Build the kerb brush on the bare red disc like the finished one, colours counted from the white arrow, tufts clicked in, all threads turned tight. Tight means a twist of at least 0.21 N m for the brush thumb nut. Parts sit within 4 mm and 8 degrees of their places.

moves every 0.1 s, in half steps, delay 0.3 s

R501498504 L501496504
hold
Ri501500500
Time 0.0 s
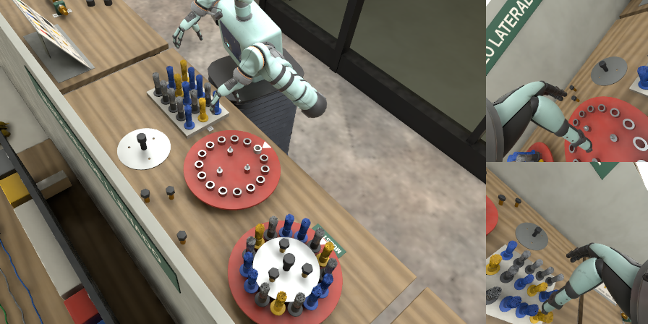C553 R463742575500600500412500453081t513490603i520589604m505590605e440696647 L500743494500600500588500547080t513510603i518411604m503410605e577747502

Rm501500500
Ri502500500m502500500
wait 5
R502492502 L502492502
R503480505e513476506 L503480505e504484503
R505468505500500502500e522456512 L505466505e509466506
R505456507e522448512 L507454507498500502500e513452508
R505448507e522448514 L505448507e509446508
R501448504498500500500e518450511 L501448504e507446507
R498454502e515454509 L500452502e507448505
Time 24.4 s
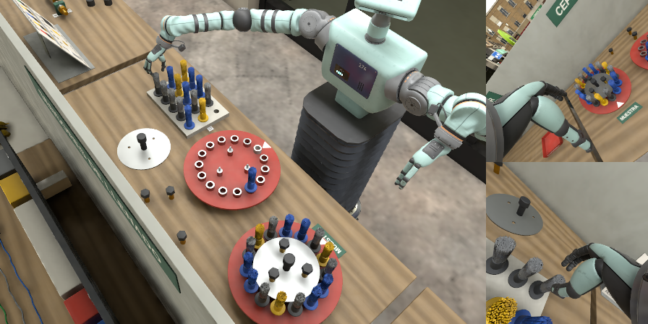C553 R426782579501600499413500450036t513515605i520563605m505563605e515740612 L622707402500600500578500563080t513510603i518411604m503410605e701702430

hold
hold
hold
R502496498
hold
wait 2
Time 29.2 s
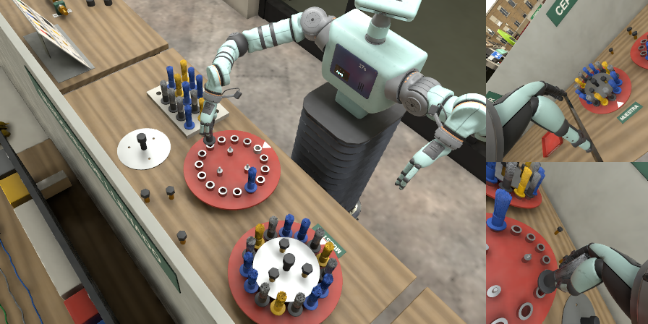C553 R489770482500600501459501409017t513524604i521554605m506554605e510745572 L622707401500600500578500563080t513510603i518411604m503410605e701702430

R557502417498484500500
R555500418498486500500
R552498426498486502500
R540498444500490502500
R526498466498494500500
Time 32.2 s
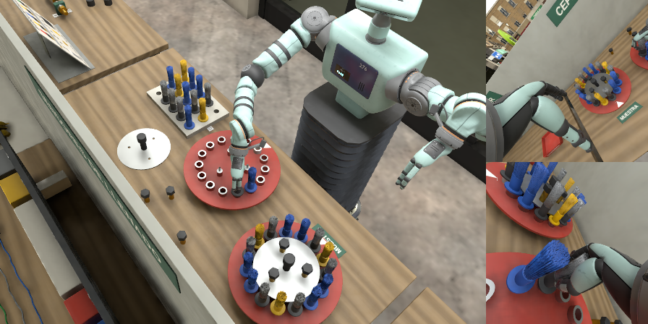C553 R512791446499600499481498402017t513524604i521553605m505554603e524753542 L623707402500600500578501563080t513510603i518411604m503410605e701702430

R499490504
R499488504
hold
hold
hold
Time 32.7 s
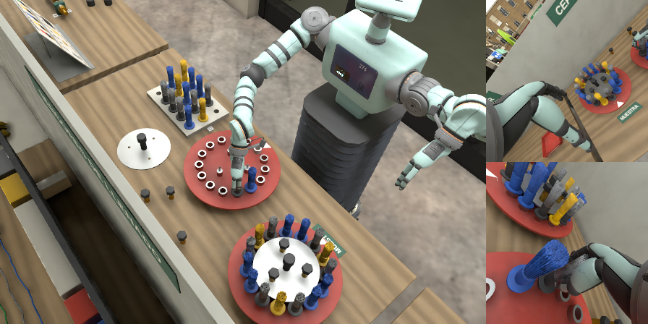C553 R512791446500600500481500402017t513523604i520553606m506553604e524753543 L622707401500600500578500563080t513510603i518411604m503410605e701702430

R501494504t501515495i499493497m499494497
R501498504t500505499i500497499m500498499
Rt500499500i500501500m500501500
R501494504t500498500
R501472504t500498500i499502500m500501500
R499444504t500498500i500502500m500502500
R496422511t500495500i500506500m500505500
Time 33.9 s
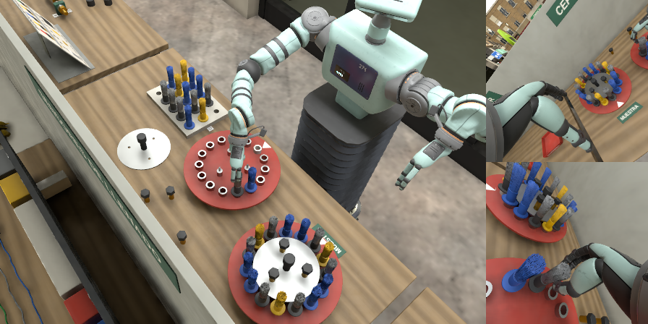C553 R511775450500600500481500402036t513517604i521567606m505563605e518746547 L622707401500600500578500563080t513510603i518411604m503410605e701702430

R446512598m500497500
R446512596
R446510596
R446510596i500499500
R446510596
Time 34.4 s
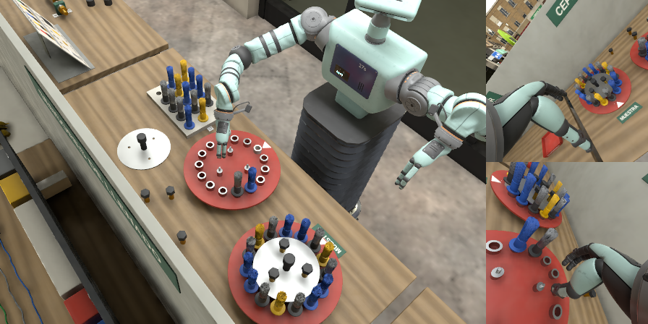C553 R496774475500600499481499402036t513515604i520564605m506564605e512749570 L622707402500600500578500563080t513510603i518411604m503410605e701702430

R446510598
R446510598
R444512596
R446510596e513500555
R449510595
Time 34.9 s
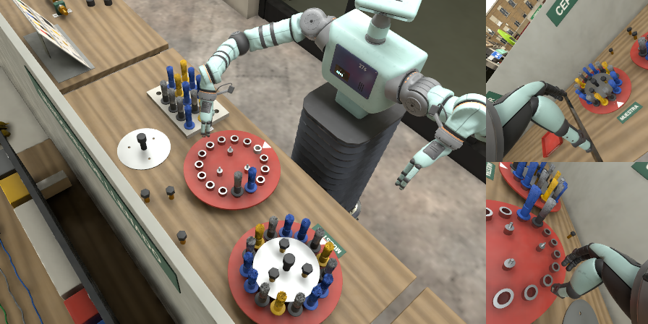C553 R483777498500600500481500402036t513515604i520563605m506563605e511749588 L622707401500600500578500563080t513510603i518411604m503410605e701702430

R449510593
R452508587
R464506567
R476504543
R490500521
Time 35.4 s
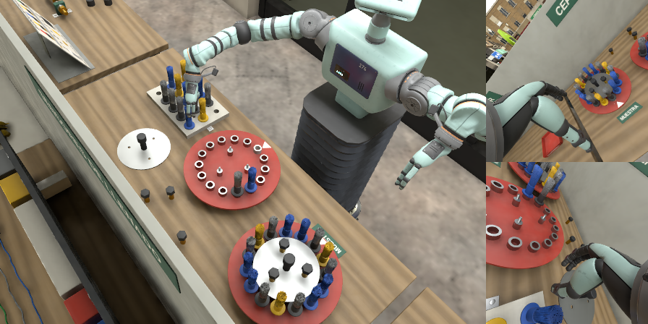C553 R468781524500600499481500402035t513515604i520563605m506563605e515748604 L622707402500600500578500563080t513510603i518411604m503410605e701702430

hold
hold
hold
hold
hold
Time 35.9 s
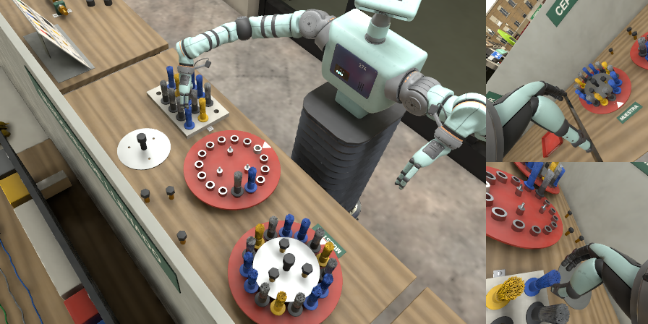C553 R462782534500600500481500402035t513515604i520563605m506563605e516747608 L622707402500600500578500563080t513510603i518411604m503410605e701702430

R502498500
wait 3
R502522500
R502550502
R500570502
R502576502t500503500i500498500m500497500
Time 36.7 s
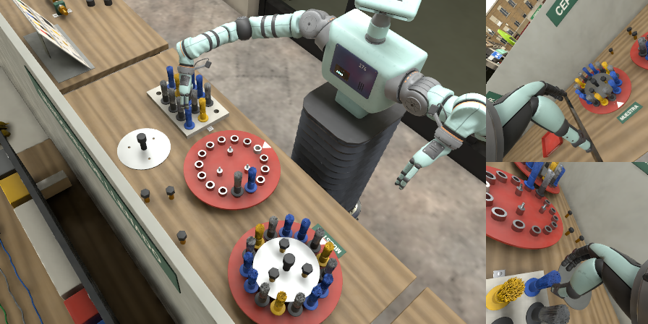C553 R462783534500600500481500402035t513515604i520563605m506563605e516747608 L622707402500600500578500563080t513510603i518411604m503410605e701702430

R502564502t500508500i500492500m500492500
R502542500t499512500i500489500m500489500
R502520500t500502500i500500501m500499500
Rt500508498i500497499m500496498
Rt501515495i499494498m499494497
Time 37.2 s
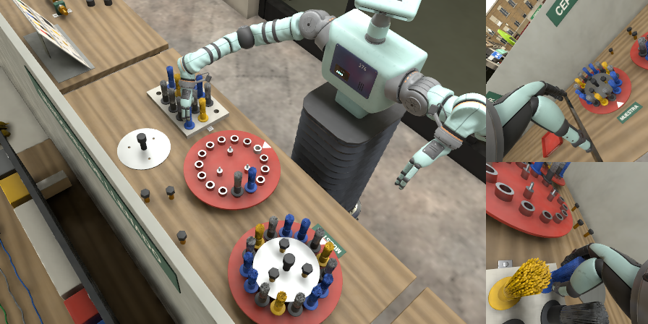C553 R462801534500600500481500402026t513519604i520558605m506558605e519756605 L622707402500600500578500563080t513510603i518411604m503410605e701702430

R502494502t502520493i499490497m499490496
R502472502t502518494
R502444502m500490497
R502418500
R505404497500498500500
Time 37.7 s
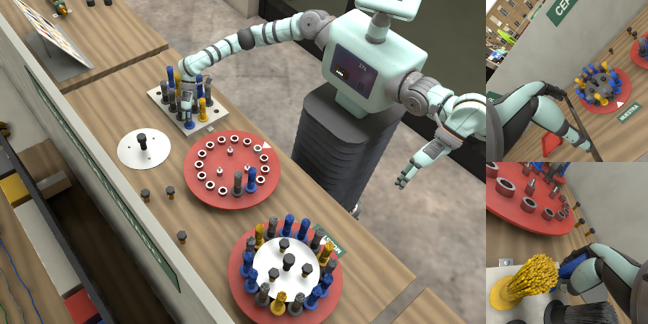C553 R462802534500600500481500402017t513525603i520556605m505555604e519757605 L622707402500600500578500563080t513510603i518411604m503410605e701702430

R517418485500494500500
R534442467500490500500
R552466446498488500500
R567482433498486498500
R574488428500486498500
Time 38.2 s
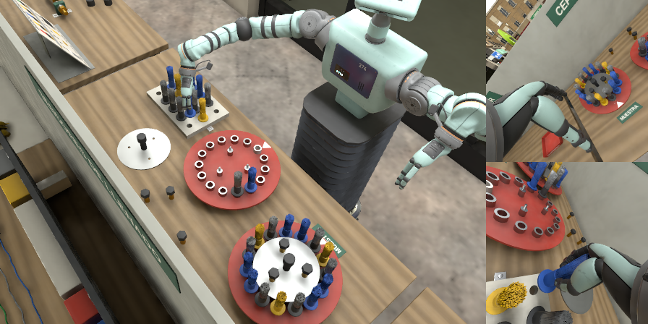C553 R466781530499600500485500401017t513525604i520555605m505555605e515747607 L622707402500600500578500563080t513510603i518411604m503410605e701702430

R576488424500484500500e493514460
R576486424498484500500e492516454
R576488426498486500500
R574488426500486500500
R574488426500484500500
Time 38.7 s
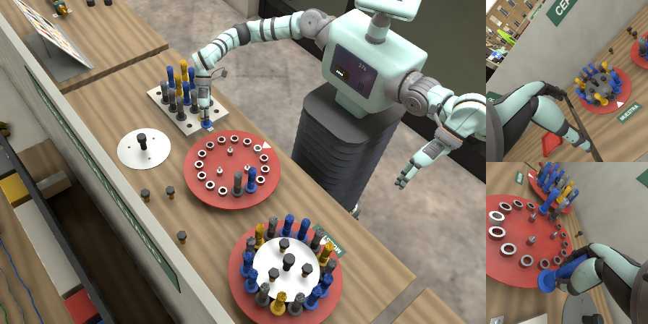C553 R485778510500600500499500400017t513525604i520555605m505555605e513749598 L622707402500600500578500563080t513510603i518411604m503410605e701702430

R576488428498484500500
R576488428498486498500
R574486426498486498500e503508425
R574486426498484500500
R574488428500484500500
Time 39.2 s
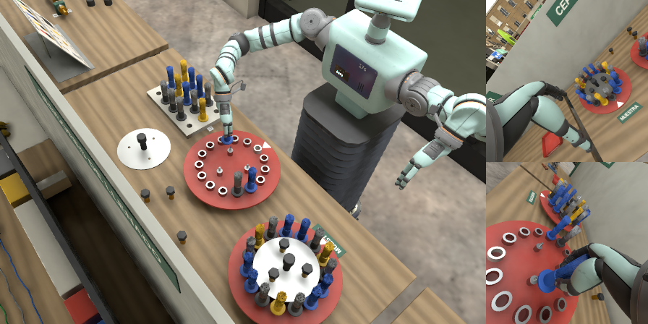C553 R506775489500600500513500401017t513525604i520555605m505555605e511750582 L622707402500600500578500563080t513510603i518411604m503410605e701702430

R574488428500486500500t500517495
R573488430498486500500
R566490437498486500500
R551490454498490500500
R534492471498494500500
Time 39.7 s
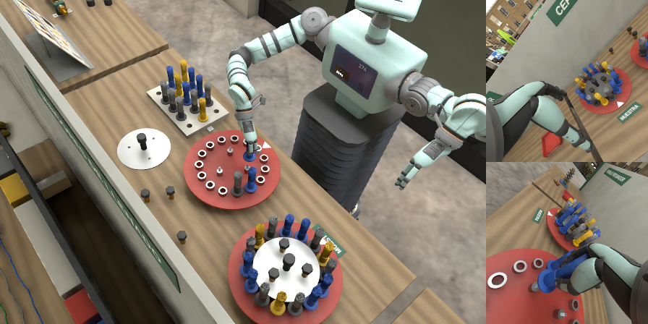C553 R524773470500600501525501403017t513525604i520555605m505555605e513750564 L622707401500600500578500563080t513510603i518411604m503410605e701702430

R516496489
hold
R499496504
hold
R500496502
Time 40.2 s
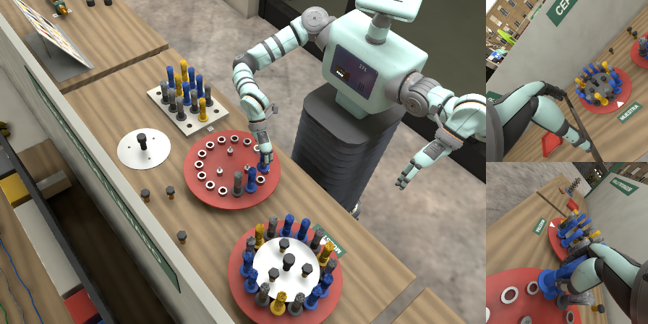C553 R534772460500600500532500405017t512525604i520555605m505555605e517748551 L622707401500600500578500563080t513510603i518411604m503410605e701702430

hold
R500510502
R497536504e514530502
R497554506t502517494m500490496
R499558504
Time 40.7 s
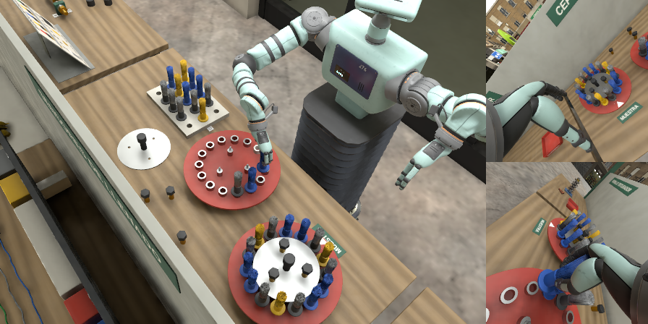C553 R534772460500600500532500405017t512525604i520555605m505555605e517748551 L622707401500600500578500563080t513510603i518411604m503410605e701702430

R502550502
R499538504
R501532504
R503532505
R504530503
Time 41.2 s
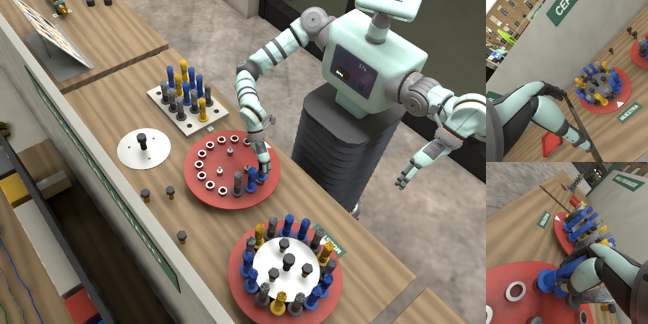C553 R534786460500600500532500405017t513525604i520555605m506555605e520757553 L622707401500600500578500563080t513510603i518411604m503410605e701702430

R501528504
R499530506
Rm500493498
R499518504
R499498504
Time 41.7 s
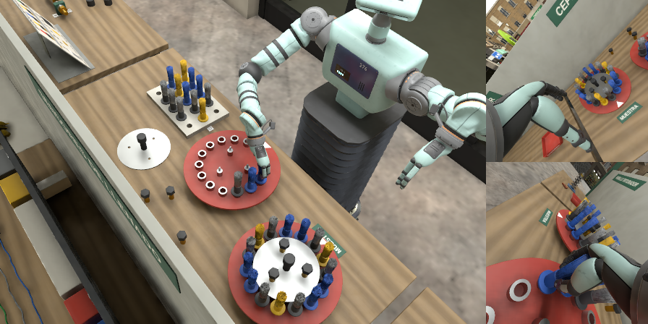C553 R534791460500600498532498405017t512523604i520553604m505554603e522760554 L622707402500600500578501563080t513510603i518411604m503410605e701702430

R499488504
R502488502
hold
R501490504
hold
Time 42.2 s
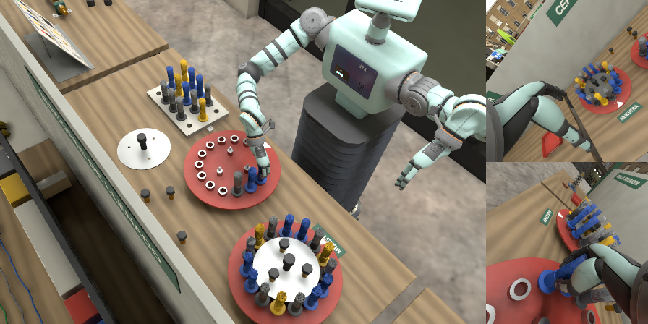C553 R534791460500600500532500405018t513524604i520554605m506554604e522760554 L622707401500600500578500563080t513510603i518411604m503410605e701702430

R502494502t501509498i499496499m499496499
R502496502t500499500i500499500m500499500
R502498502t500499500i500501500m500501500
R502500502t500499500i500502500m501502500
R501486504t500499500i500502500m500502500
R499460504t500498500i500503500m500503500
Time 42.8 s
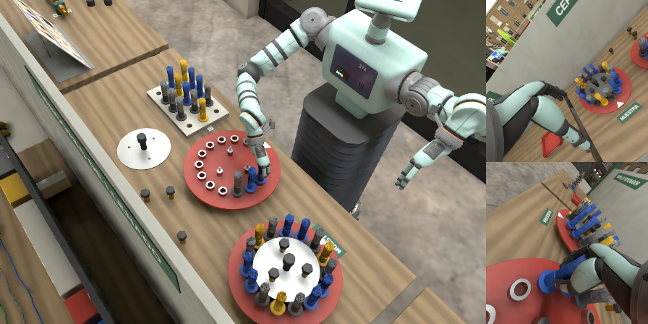C553 R534791460500600500532500405020t513522604i520554605m506554605e522760554 L622707401500600500578500563080t513510603i518411604m503410605e701702430

R499434504t500494500i500506500m500506500
R499414504i500506500m500506500
R491420515500502500500
R480442533500504500500
R464472555500506500500e480494545
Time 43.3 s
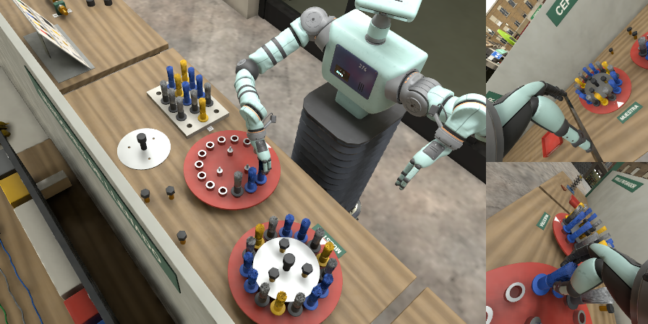C553 R534779460500600500532500405031t512517604i520561605m506561605e518753552 L622707401500600500578500563080t513510603i518411604m503410605e701702430

R450496574500508500500e482508568
R444508588500510498500e485510583
R439510591500510500500e488506589
R440510589502510500500e493504588
R442510589502510500500
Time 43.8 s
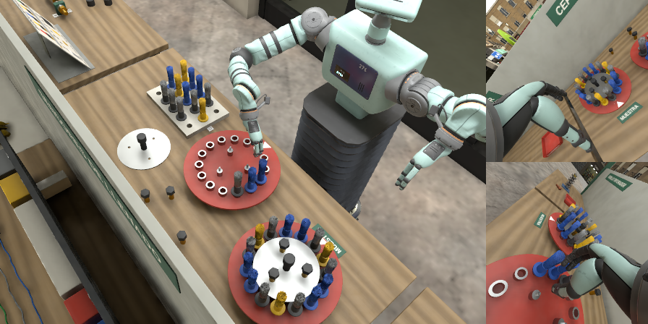C553 R525772473500600499526500404035t512515604i520563605m506563605e513750563 L622707401500600500578500563080t513510603i518411604m503410605e701702430

R442510587500510500500
R442512587500510500500
R442512589502510500500
R442510589502510500500e516494572
R442510589500510500500e518496568
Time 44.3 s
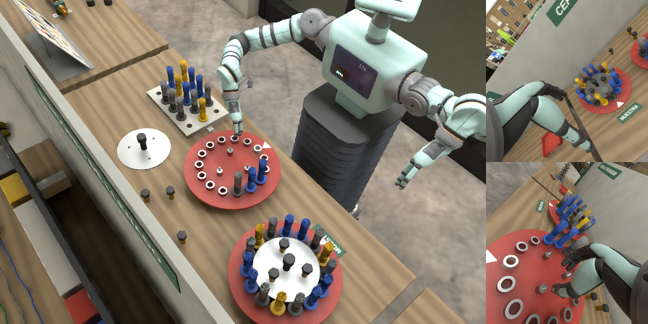C553 R508775497500600499517499401035t512515604i520563605m506563605e512751588 L622707401500600500578500563080t513510603i518411604m503410605e701702430

R442510589500510500500e519492564
R442510587502510500500
R440510587502510500500
R442510587500510500500
R445510584500508500500
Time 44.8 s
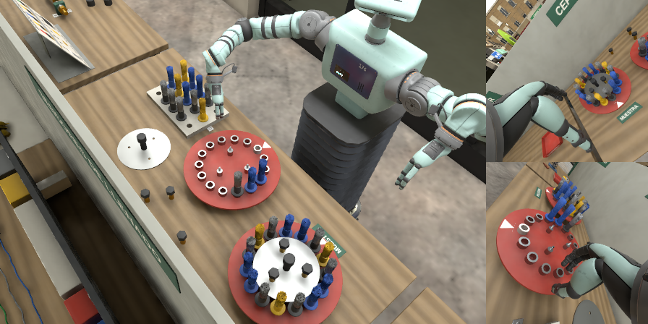C553 R492779522500600499507499400035t512515604i520563605m506563605e517749608 L622707402500600500578500563080t513510603i518411604m503410605e701702430

R455508569502508500500
R469504549502506500500
R483500529
hold
R500498502
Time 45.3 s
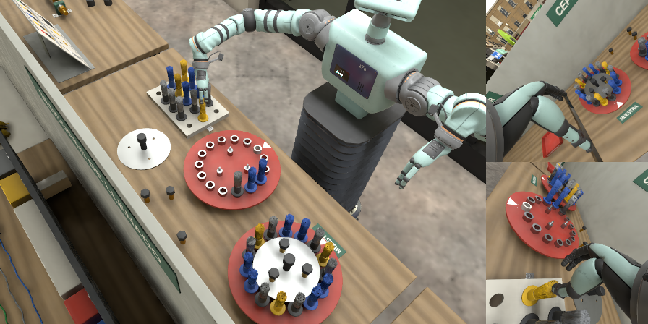C553 R477782543500600499499499400035t512515604i520563605m506563605e522746620 L622707402500600500578500563080t513510603i518411604m503410605e701702430

hold
hold
R504524501
R504552501
R502570502
R500576502t500504500i500498500m500498500e517550485
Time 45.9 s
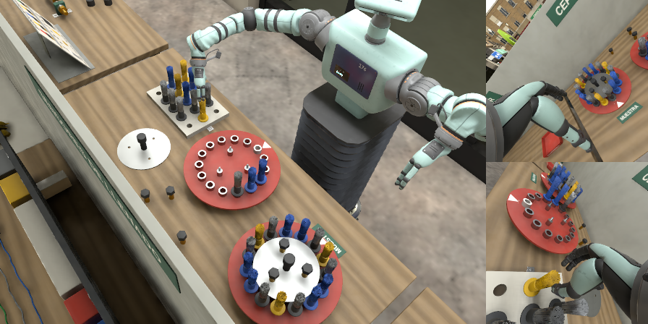C553 R475783545500600500499500400035t512515604i520563605m506563605e522746621 L622707402500600500578500563080t513510603i518411604m503410605e701702430

R502564502t500509500i500493500m500492500
R502542500t500512500i500489500m500489500
R502520500t501503499i500499500m499500500
Rt501509498i499497499m499498499
Rt502516495i499495498m499495498
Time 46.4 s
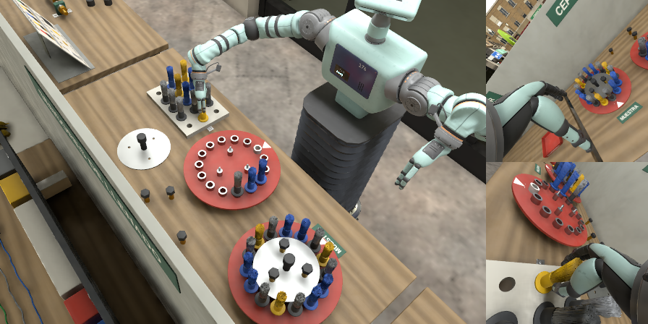C553 R476800545501600500499500400029t512519605i520560605m506560605e526756619 L622707402500600500578500563080t513510603i518411604m503410605e701702430

R502494502t502519494i499491498m500491497
R502472502t502516494
R502446500t501517494i498490497m500491497
R502420500
R503406496500502500500
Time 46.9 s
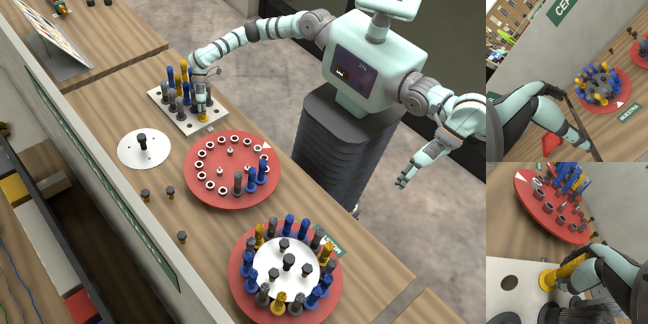C553 R476802545500600500499500400017t513526604i520556605m505556605e526756619 L622707402500600500578500563080t513510603i518411604m503410605e701702430

R507418481
R511442459500504500500
R518466430500504500500
R522480408498504500500
R526486401498504500500
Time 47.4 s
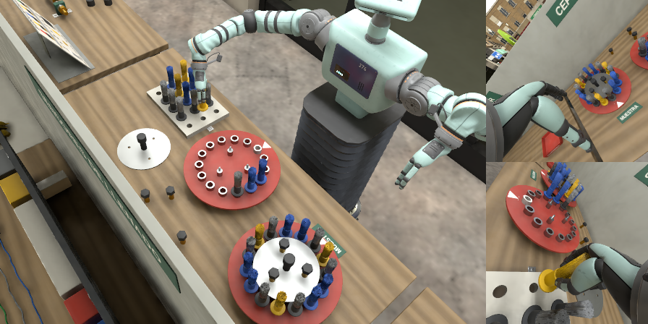C553 R477782542500600500497500400017t513526604i520556605m505556605e521746619 L622707402500600500578500563080t513510603i518411604m503410605e701702430

R526488401500506500500
R528486401500506500500e477516421
R528488399498504502500
R528488401498504502500
R526488401498506500500
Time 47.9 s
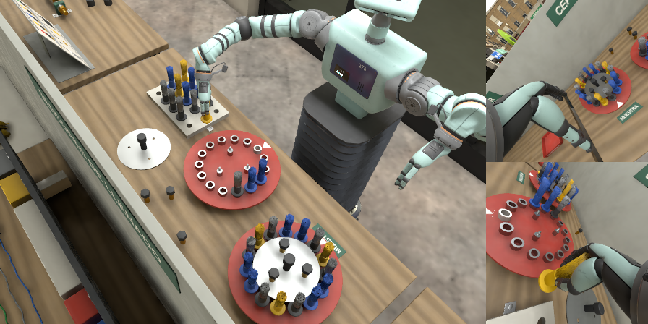C553 R482778519500600501493501400017t513526604i520556605m505556605e515747606 L622707402500600500578500563080t513510603i518411604m503410605e701702430

R526488401498506500500
R526488401500504502500
R525488403500504502500
R526486401498506500500
R526488401498506500500
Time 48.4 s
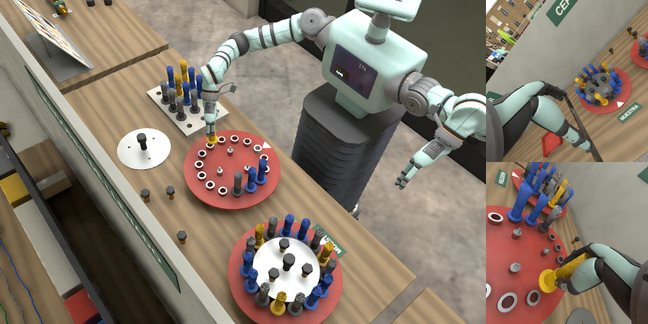C553 R489776491500600500488500401017t513526604i520556605m505556605e511749582 L622707402500600500578500563080t513510603i518411604m503410605e701702430

R525488403498506502500
R525488407498506502500
R524488413
R517492436498502500500
R511494461498502500500
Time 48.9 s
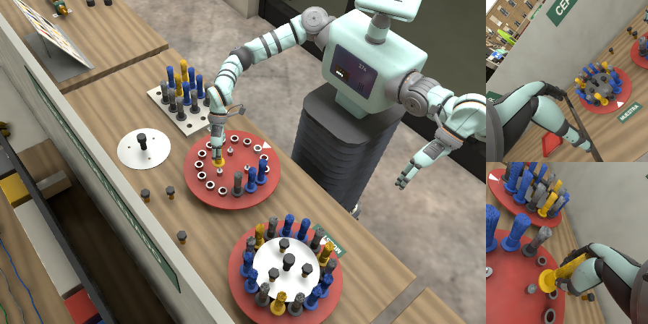C553 R496773463500600501483501401017t513526604i520556605m505556605e513745556 L622707401500600500578500563080t513510603i518411604m503410605e701702430

R505496485
hold
R499498504
hold
R502502502
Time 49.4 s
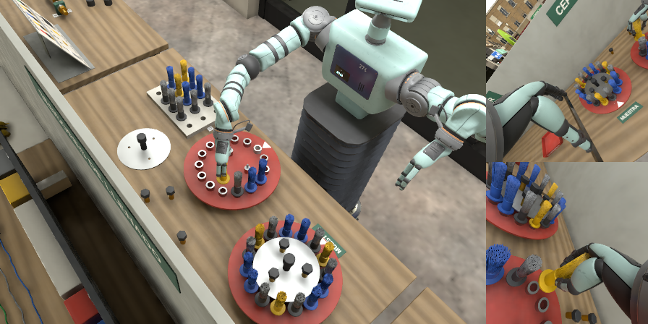C553 R500772447500600500481500402017t513526604i520556605m505556605e519741541 L622707401500600500578500563080t513510603i518411604m503410605e701702430

R501524504
R501546506
R501554506
R499554506
R499544504
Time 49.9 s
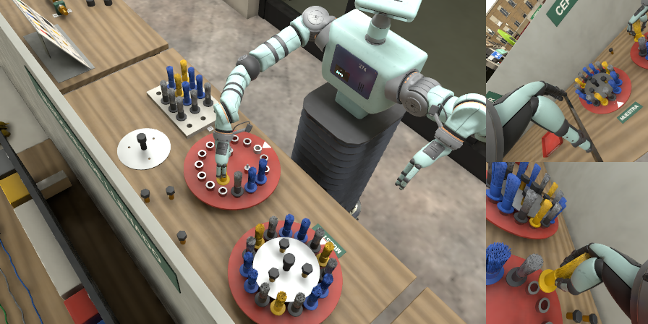C553 R500774447500600500481500402017t513526604i520556605m505556605e519742541 L622707401500600500578500563080t513510603i518411604m503410605e701702430

R502536502
R500530502
R499530504
R499528504
R499530504
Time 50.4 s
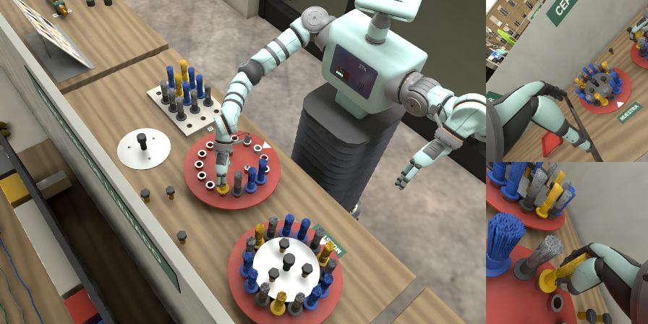C553 R500789447500600500481500402017t513526604i520556605m505556605e522749541 L622707401500600500578500563080t513510603i518411604m503410605e701702430

R499532504502502500500
R499526504
R497508504
R497492504
R500488502
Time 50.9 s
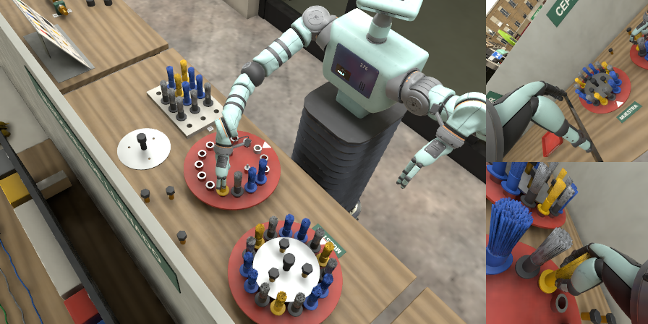C553 R500791447499600498481498402017t512525604i519555604m505555603e523750540 L623706402500600499578501563080t513510603i518411604m503410605e701702430

hold
hold
hold
R500496502t501515496i499494499m500495498
R500498502t500505499i500498500m500498500
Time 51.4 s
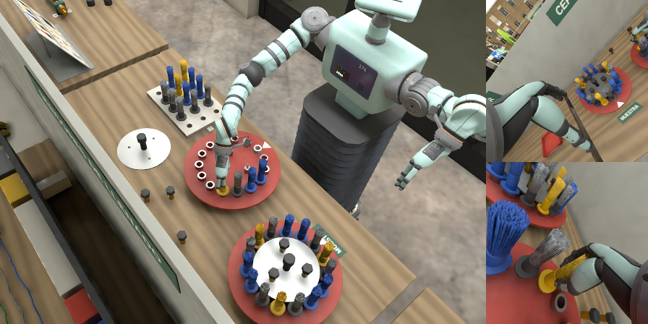C553 R499791447500600500480500402017t513525604i519555604m505554604e523750541 L622707401500600500578500563080t513510603i518411604m503410605e701702430

R501498504t500499500i500501500m500501500
R499496504t500499500i500501500m500501500
R500476502t500498500i500502500m500502500
R502448502t500498500i500502500m500502500
R501420504500498500500t500494500i500506500m500506500
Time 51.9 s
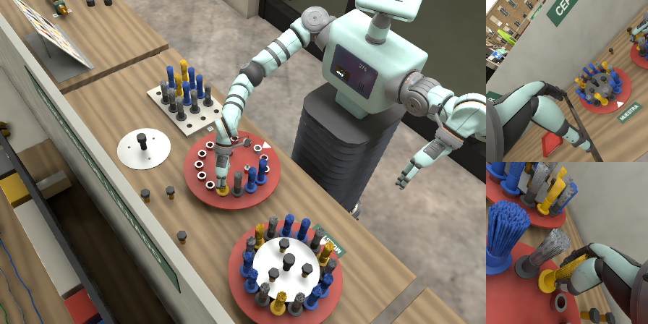C553 R499791447500600500480500402020t512523604i520556605m505556605e523749541 L622707401500600500578500563080t513510603i518411604m503410605e701702430

R498410510t500493500
R493430527
R487456551500498500500t500498500m500502500
R479484575500496500500
R471502594500494498500
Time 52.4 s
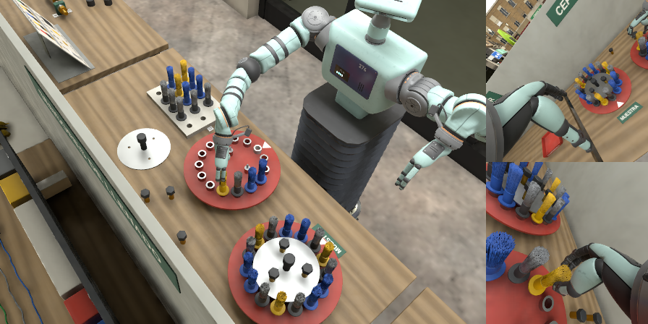C553 R499774448499600500481500402033t512516605i520562605m505562605e518743543 L622707401500600500578500563080t513510603i518411604m503410605e701702430

R469510604
R469510606500496500500
R469510604500494500500
R469510604
R469510604502496498500
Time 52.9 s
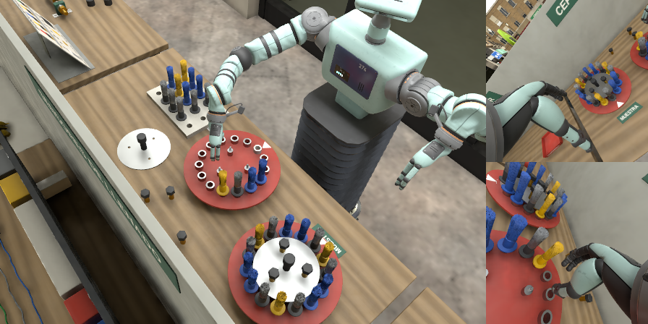C553 R493772468500600500484500401035t512515605i520563605m505563605e512746560 L622707402500600500578500563080t513510603i518411604m503410605e701702430

R469510604502494498500
R469512604
R469512604500496500500
R469510604500494500500
R469510604
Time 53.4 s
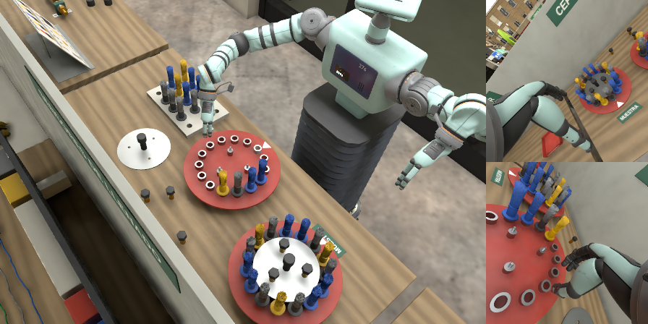C553 R485775496500600500489500401035t512515605i520563605m505563605e511748586 L622707401500600500578500563080t513510603i518411604m503410605e701702430

R470510602500496500500e521498565
R470510602502494500500e522498557
R470510602
R470508600500496500500
R472508599500496500500
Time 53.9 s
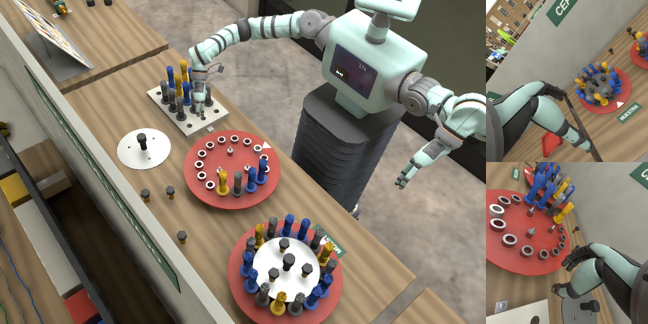C553 R475779527499600499493499400035t512515605i520563605m505563605e517747610 L622707402500600500578500563080t513510603i518411604m503410605e701702430

R474508591502496498500
R480506569
R488502545502498500500
R496500522
hold
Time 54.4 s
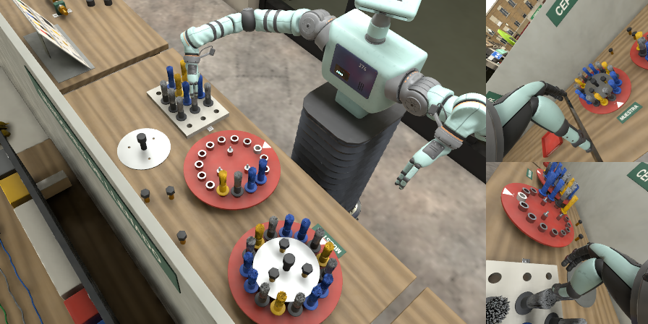C553 R467782553500600500497500400035t512515605i520563605m505563605e522744621 L622707402500600500578500563080t513510603i518411604m503410605e701702430

hold
hold
R502522500
R502550500
R502570502
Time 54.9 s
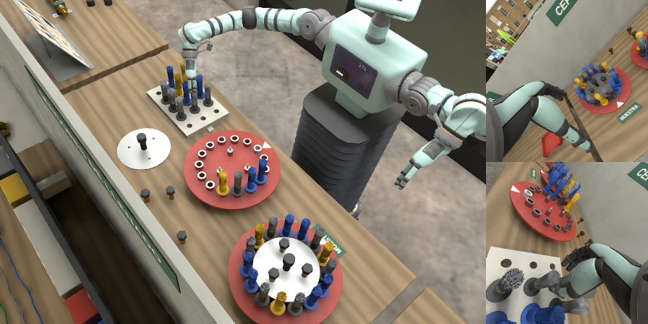C553 R466782557500600500498500400035t512515605i520563605m505563605e522744622 L622707402500600500578500563080t513510603i518411604m503410605e701702430

R502578500t500504500i500498500m500498500
R502564500t500509500i500492500m500492500
R502540500t500511500i500489500m500489500
R504518501t501503499i500499500m500499500
R504504503t501508498i500498499m500498499
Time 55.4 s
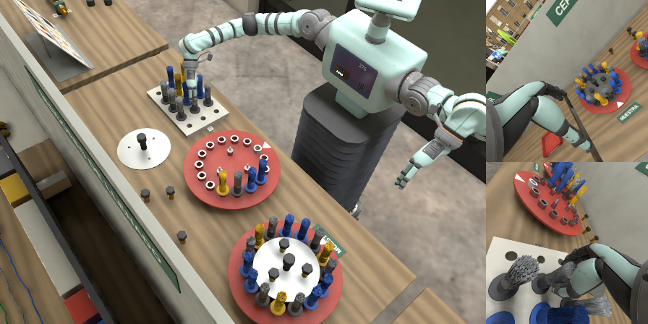C553 R466797557500600500498500400034t512516605i520562605m505563605e524752620 L622707402500600500578500563080t513510603i518411604m503410605e701702430

Rt502515495i499495498m500496497
R500494502t502518494i499492498m500492497
R500472500i499492498
R502446500t501516495i499491498m499491497
R502420500
